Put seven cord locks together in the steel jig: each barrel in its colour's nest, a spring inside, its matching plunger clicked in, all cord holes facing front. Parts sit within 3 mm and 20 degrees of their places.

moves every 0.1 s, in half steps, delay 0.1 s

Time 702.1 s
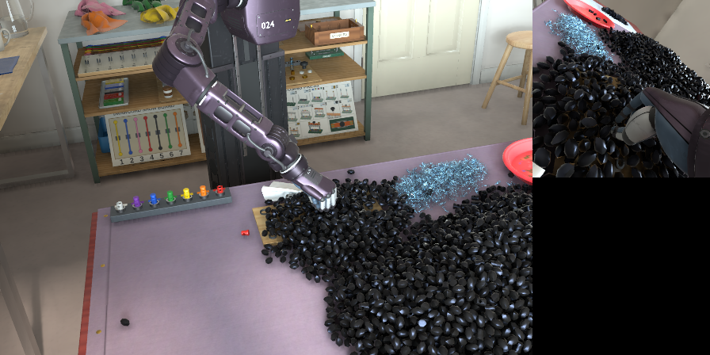C530 R517677525507598516592501460003t512528605i513550605m505537561r492533555l482533550e444592542

Rt500499500m500500501
hold
hold
Ri499502501
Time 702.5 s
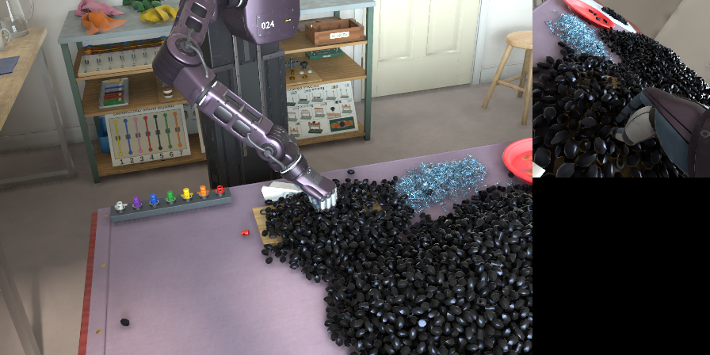C530 R517677525507598516592501460004t512527605i513551605m505537562r492534555l482533550e444592542

R500500504495498502500
R502502510484494506500i499502501
R504502510475490509500
R504502510472490510500
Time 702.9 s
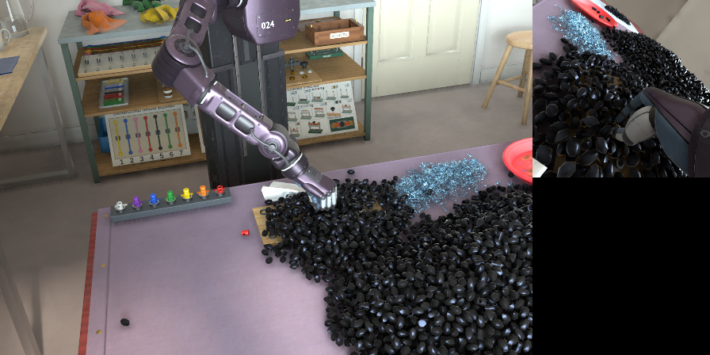C530 R517678526503600507593500464004t512527605i513552606m505537562r492534555l482533550e442594543

R504502506477492508500
R503500503487496505500
hold
hold
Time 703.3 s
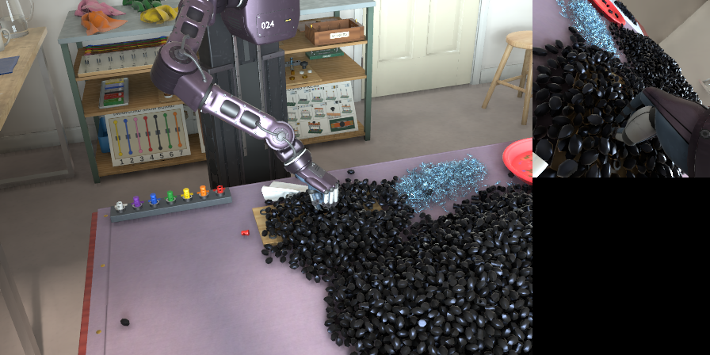C530 R517678526499600496594500467005t512527605i513552606m505537562r492534555l482533550e441597544

R501502503t500505500i501494500
hold
Rt500505500i501493500
Rt500505500i501493499
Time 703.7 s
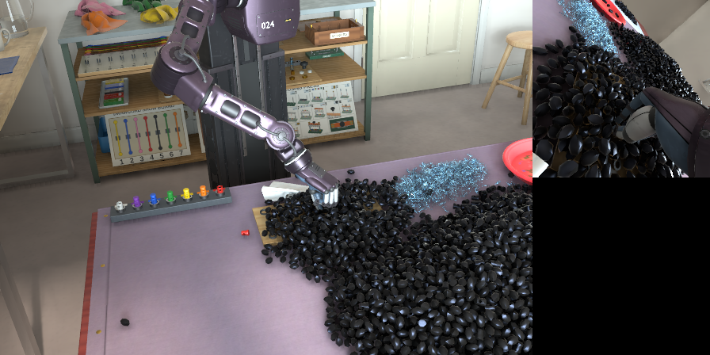C530 R517678526499600497594500467000t512531605i513548606m505537562r492534555l482533550e441597544

Rt501504499i501494498
Rt501505499i501493498m500500498r500500499l500500499
Rt501506498r500500498l500500498
Rm500500497
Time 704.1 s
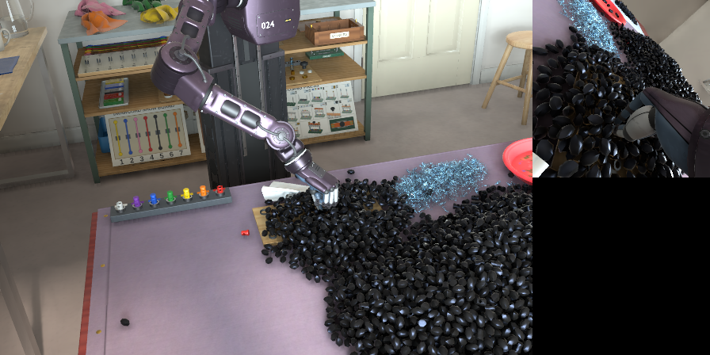C530 R517678526499600497594500467000t512531605i514545606m505537561r492534555l482533549e441597544

Ri501494498r500501498
hold
hold
hold
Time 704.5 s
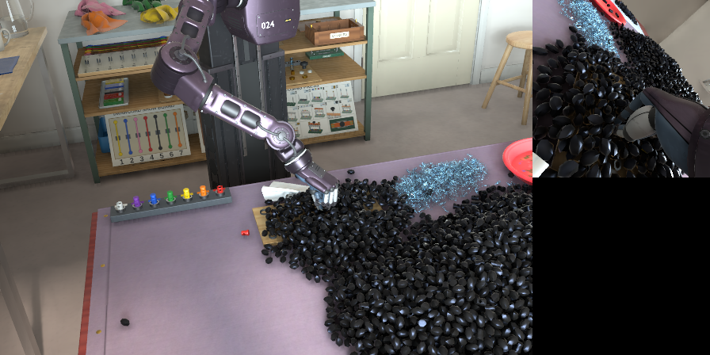C530 R517678526499600497594500467000t512532605i514545606m505537559r492534553l482533548e441597544

hold
hold
hold
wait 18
R501498503
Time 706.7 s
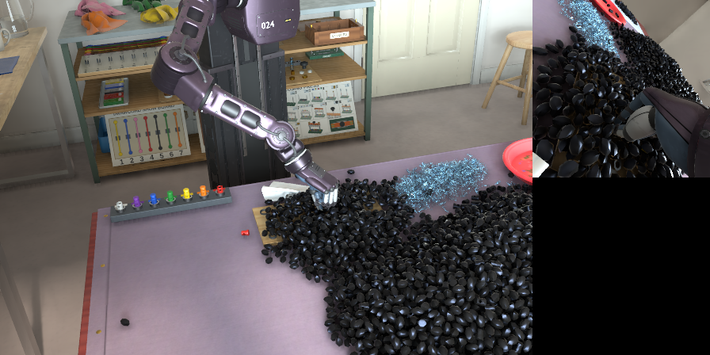C530 R517678526499600497594500467000t512532605i514545606m505537559r492534553l482533548e441597544

R501496503
R500492500
R500486500
R501482503
